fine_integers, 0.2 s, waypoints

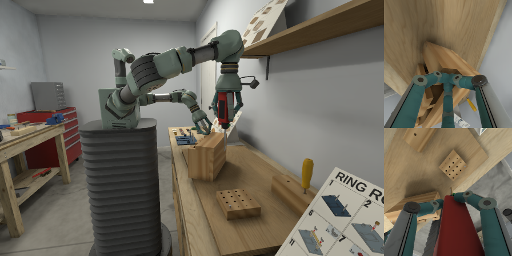R 466 -512 351, 0 2 -100, -98 -22 -1, 32, tips 0 -16 143, 28 5 143, -22 15 145. L 506 -107 183, 42 -32 -85, 87 43 26, 0, tips 0 7 141, 6 -1 140, -4 -2 141. Base. Camera 221 -1138 462, 18 96 -22, 98 -18 -1
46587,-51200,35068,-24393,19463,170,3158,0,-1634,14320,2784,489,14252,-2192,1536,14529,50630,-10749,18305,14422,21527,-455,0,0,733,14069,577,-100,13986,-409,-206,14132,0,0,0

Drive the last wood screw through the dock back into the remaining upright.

46218,-56320,30729,-24462,19522,162,1673,0,1695,11707,-1456,-822,11221,2284,-1345,10124,50631,-10737,18293,14427,21531,-449,0,0,335,13769,-72,199,13587,338,393,13532,0,14,-2
